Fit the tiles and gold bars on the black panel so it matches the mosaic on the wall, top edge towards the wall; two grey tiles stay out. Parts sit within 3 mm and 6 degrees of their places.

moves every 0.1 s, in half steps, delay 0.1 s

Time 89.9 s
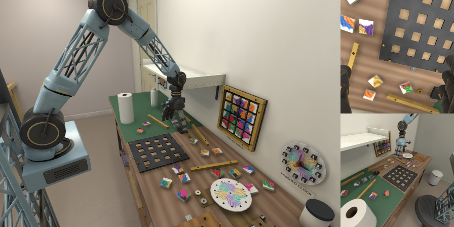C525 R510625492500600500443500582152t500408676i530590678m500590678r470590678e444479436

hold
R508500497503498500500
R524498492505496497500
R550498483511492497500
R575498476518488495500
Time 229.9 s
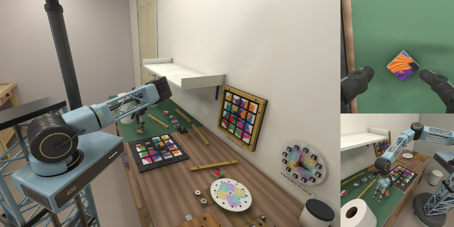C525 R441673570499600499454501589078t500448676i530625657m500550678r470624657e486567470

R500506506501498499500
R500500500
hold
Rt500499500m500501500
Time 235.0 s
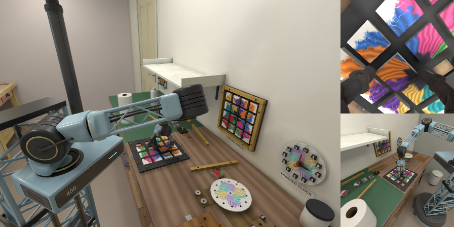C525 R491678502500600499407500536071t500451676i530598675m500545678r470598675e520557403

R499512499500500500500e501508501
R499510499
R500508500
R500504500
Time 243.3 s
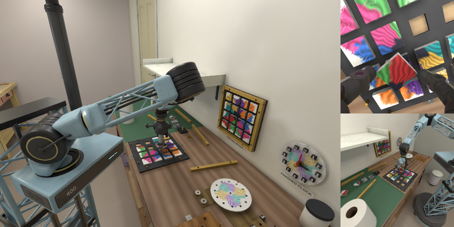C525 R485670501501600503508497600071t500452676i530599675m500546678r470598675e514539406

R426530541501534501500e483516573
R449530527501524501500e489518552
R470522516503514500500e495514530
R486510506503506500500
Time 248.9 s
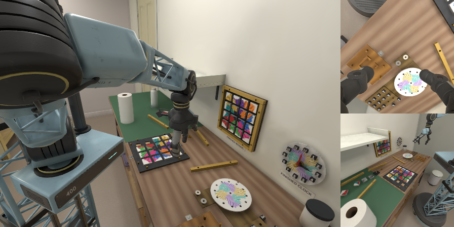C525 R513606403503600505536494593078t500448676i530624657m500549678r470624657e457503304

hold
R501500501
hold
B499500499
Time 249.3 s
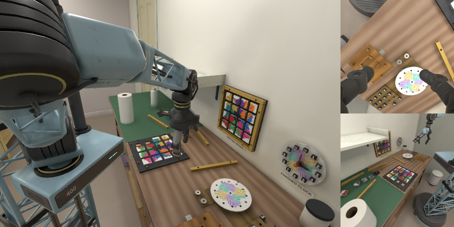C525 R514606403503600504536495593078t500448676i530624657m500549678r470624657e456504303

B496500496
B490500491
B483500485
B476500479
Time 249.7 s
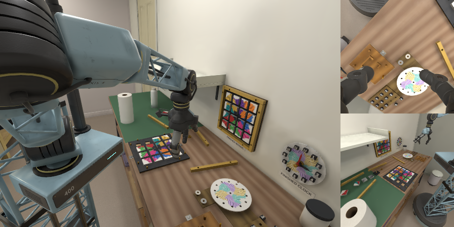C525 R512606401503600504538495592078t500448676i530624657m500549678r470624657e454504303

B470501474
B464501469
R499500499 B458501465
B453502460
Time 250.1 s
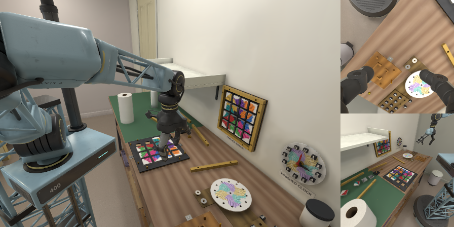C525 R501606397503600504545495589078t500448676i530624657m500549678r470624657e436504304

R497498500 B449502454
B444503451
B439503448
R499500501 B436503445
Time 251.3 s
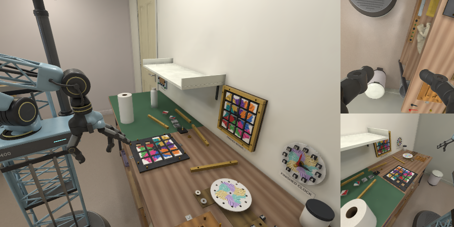C525 R425606390506600502583494555078t500448676i530624657m500549678r470624657e326503340

R501500501 B427505437
B428504439
B430504442
R501500501 B433504443
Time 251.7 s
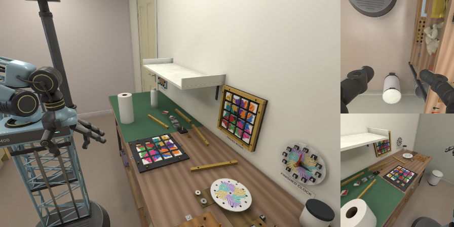C525 R398606398506600501592494539078t500448676i530624657m500549678r470624657e291503367

B437504445
B441503449
B445503454
B450503457
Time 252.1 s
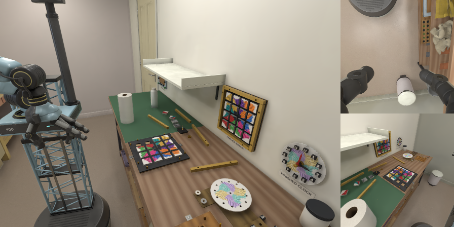C525 R377606408506600500597494524078t500448676i530624657m500549678r470624657e265503396

B455502461
R501500499 B460502468
B465502472
B472501477
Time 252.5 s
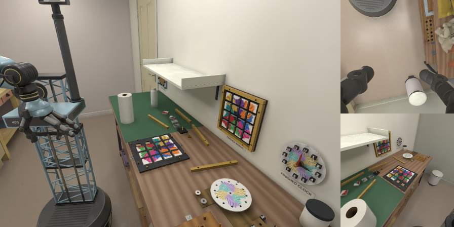C525 R363606417506600499599494512078t500448676i530624657m500549678r470624657e249503419

B478501484
R504502498 B484501489
B491501493
hold
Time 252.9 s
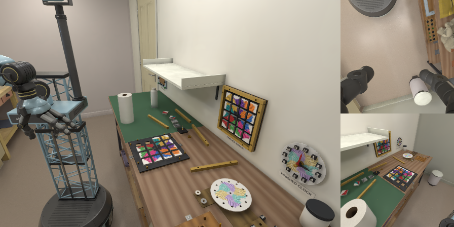C525 R357606423506600499600494507078t500448676i530624657m500549678r470624657e243503432

R500500497 B501501502
B502501506
B504501511
B505501516
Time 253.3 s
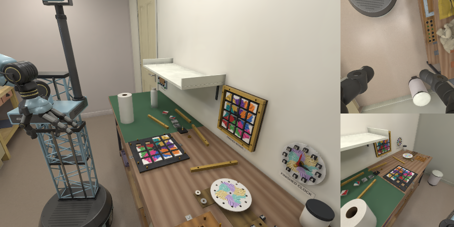C525 R359606424506600499599495509078t500448676i530624657m500549678r470624657e244503432

B506501522
B507501527
B509501533
R501500501 B510501537
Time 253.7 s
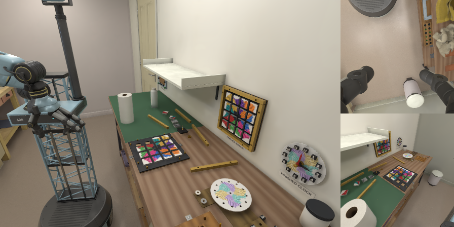C525 R367606427506600499598495517078t500448676i530624657m500549678r470624657e251503426

R501500501500498500500 B511501541
B512501546
B513501551
B514501555
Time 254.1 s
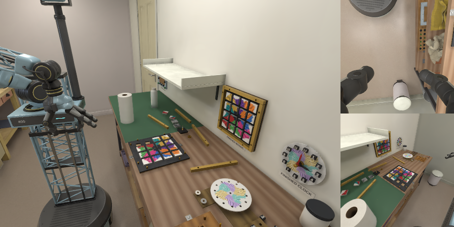C525 R381606434506600500595494531078t500448676i530624657m500549678r470624657e265503418

B515501558
B516502562
B517502566
R501500501 B518502568
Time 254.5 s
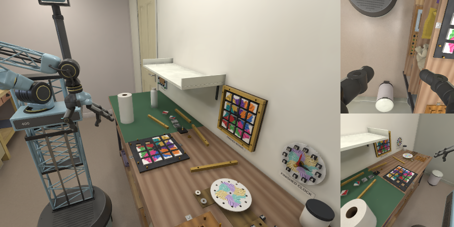C525 R399606446506600501588494547078t500448676i530624657m500549678r470624657e287503409

B518502569
B518502572
B519502574
R501500501 B520502576
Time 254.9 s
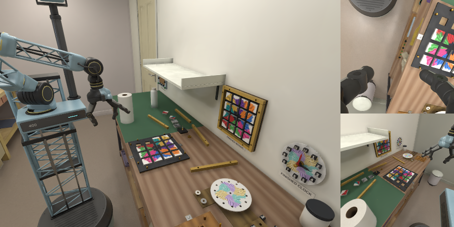C525 R416606464505600503575495565078t500448676i530624657m500549678r470624657e315503404

B520502577
B520502578
B520502579
B520502579
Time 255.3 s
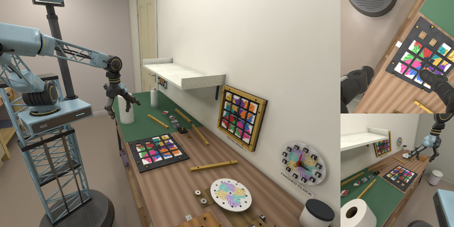C525 R430606488504600504557495582078t500448676i530624657m500549678r470624657e346503406

B520502579
B521502579
B521502578
B520502577
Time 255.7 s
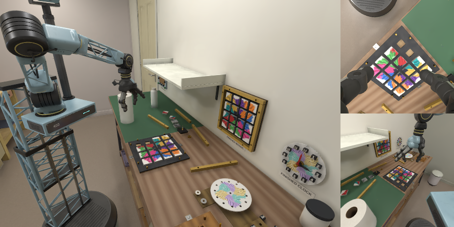C525 R438606516503600505535495593078t500448676i530624657m500549678r470624657e377503415

B519502576
B519502575
B519502573
B518502571
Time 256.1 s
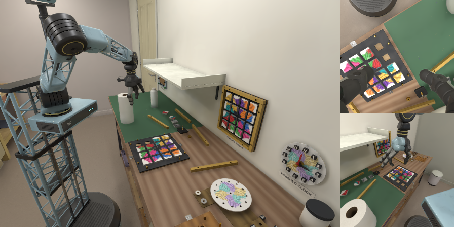C525 R439606543502600505513495599078t500448676i530624657m500549678r470624657e404503431

B517502568
B517502566
B516502563
B515502559
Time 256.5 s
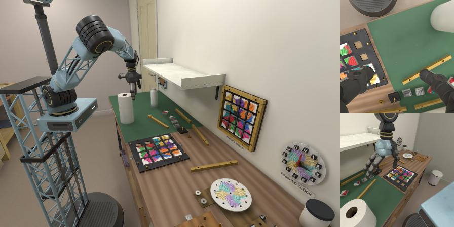C525 R434606567501600505491495599078t500448676i530624657m500549678r470624657e424503450

B514502556
B514502552
R501500499 B513502548
B511502543
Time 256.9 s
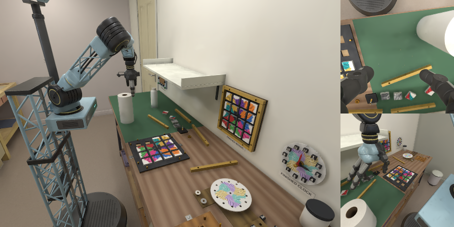C525 R427606585500600506474495597078t500448676i530624657m500549678r470624657e437503469

B510502540
B509502536
B507502532
B506502527
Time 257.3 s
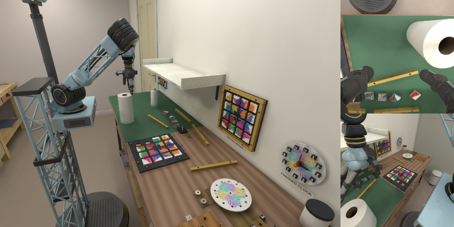C525 R421606597499600506463495593078t500448676i530624657m500549678r470624657e444503483

B505502524
B504502519
R501500499 B503502513
B501502509
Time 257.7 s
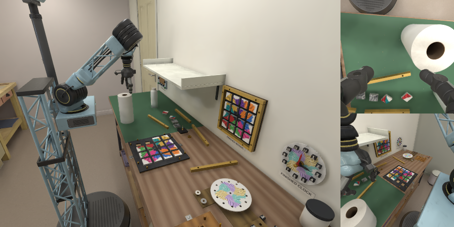C525 R417606603499600505458495590078t500448676i530624657m500549678r470624657e447503492

hold
hold
R500500500
hold
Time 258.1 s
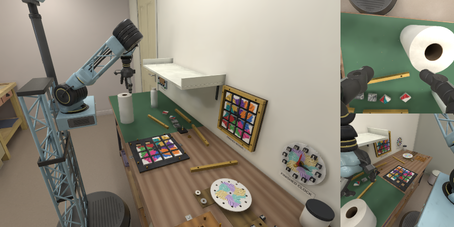C525 R416606603499600506457495590078t500448676i530624657m500549678r470624657e448503493

hold
hold
B500500500
hold
Re497504497
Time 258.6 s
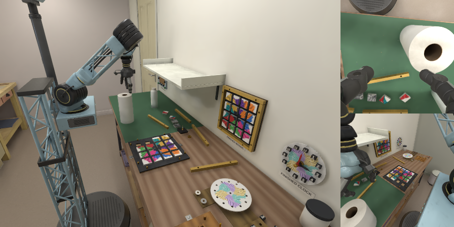C525 R416606603499600506457495590078t500448676i530624657m500549678r470624657e448503493

R500498500
Re497512495
Re495516493
Re494520492
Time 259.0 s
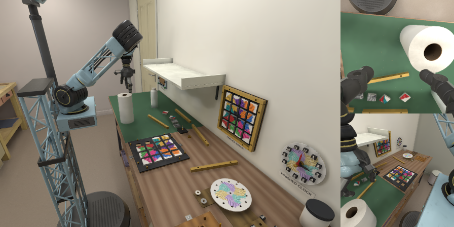C525 R416606603499600506457494590078t500448676i530624657m500549678r470624657e447504493

Re494520492
Re494522492
Re491526492
Re491528492
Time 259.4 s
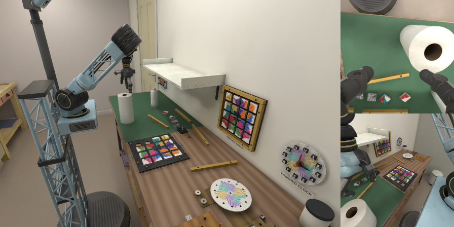C525 R416606603499600506457494590078t500448676i530624657m500549678r470624657e446509491

Re491530492
Re491530492
Re491532492
Re491532492
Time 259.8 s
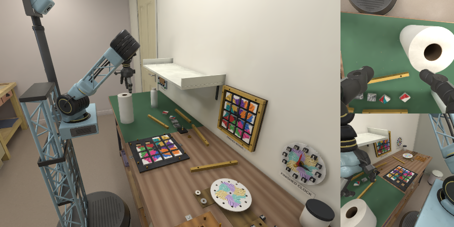C525 R416606603499600506457494590078t500448676i530624657m500549678r470624657e444515489

R500498500e490532493
Re490532493
Re491534495
Re491534495
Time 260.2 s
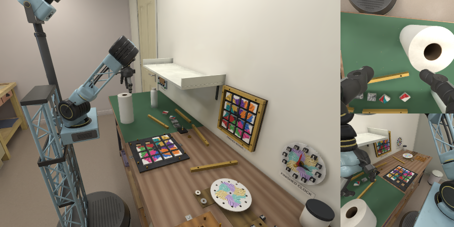C525 R416606603499600506457494590078t500448676i530624657m500549678r470624657e442522487

Re491534495
Re490534496
Re490534496
Re491534498
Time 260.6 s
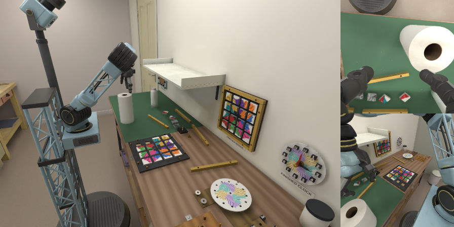C525 R416606603499600506457494590078t500448676i530624657m500549678r470624657e440529486

R499502499e491534498
Re490534499
Re492534500
Re492534500
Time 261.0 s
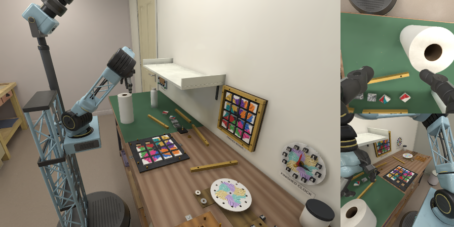C525 R416606603499600506457494590078t500448676i530624657m500549678r470624657e438537485

Re492534500
Re492534500
Re493528502
Re495520503
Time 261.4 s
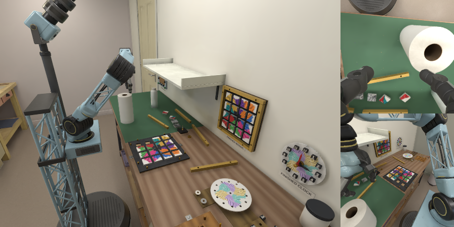C525 R416606603499600506457494590078t500448676i530624657m500549678r470624657e436544485

Re496516502
R500502500e496514502
Re496512502
hold
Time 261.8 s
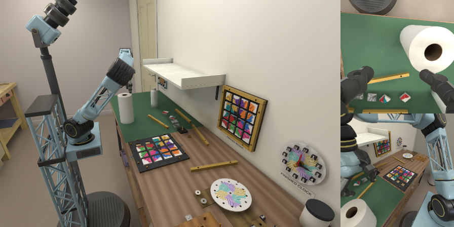C525 R416606603499600506457494590078t500448676i530624657m500549678r470624657e435548485

hold
hold
R500502500
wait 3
Re513514504
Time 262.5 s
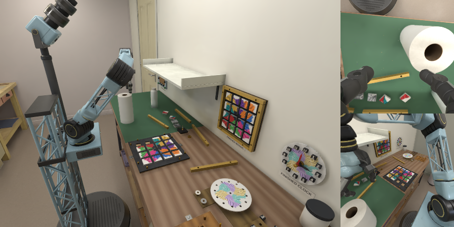C525 R416606603499600506457494590078t500448676i530624657m500549678r470624657e435549485

Re532532510
Re543542515
Re546544517
Re546544520
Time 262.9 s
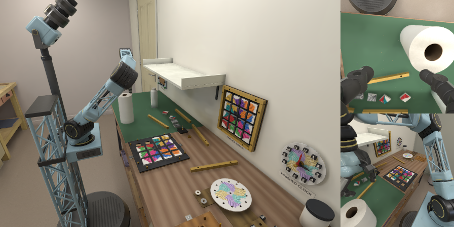C525 R416606603499600506457494590078t500448676i530624657m500549678r470624657e440554487

Re544546523
Re541546523
R500500500e540548525
Re540548528
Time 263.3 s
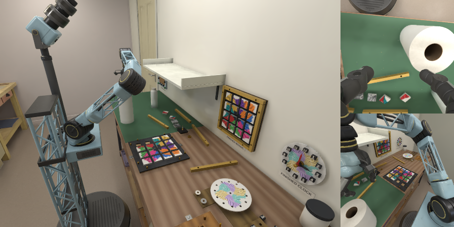C525 R416606603499600506457494590078t500448676i530624657m500549678r470624657e450564491

Re538548529
Re536548532
Re533550532
R500500500e532550534
